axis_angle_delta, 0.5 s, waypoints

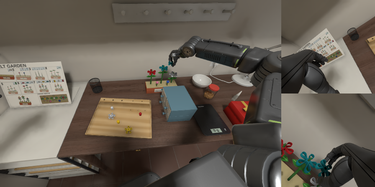R 631 -443 256, 20 -4 -98, 96 -19 20, 35, tips 13 15 104, 20 62 105, 5 63 105, -8 34 51, -18 34 46. L 458 336 353, 0 0 -100, -100 0 0, 81, tips 13 10 103, 18 -89 104, 3 -90 105, -11 -90 102, -24 -88 86. Base. Head -21 46. Camera 128 -29 597, 65 -25 -72, -35 -93 0

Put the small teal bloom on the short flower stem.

right position: 0.7 -5.7 -5.8; rotation: -0.15 -0.49 -0.86 4.7; gripper: 2.0; thumb: 0.0 0.5 -0.1; index: 0.0 -0.2 0.0; middle: 0.0 -0.2 0.0; ring: 0.0 0.0 0.0; little: 0.0 0.0 0.0
left position: 0.0 0.0 0.0
base: 0.0 0.0 0.0
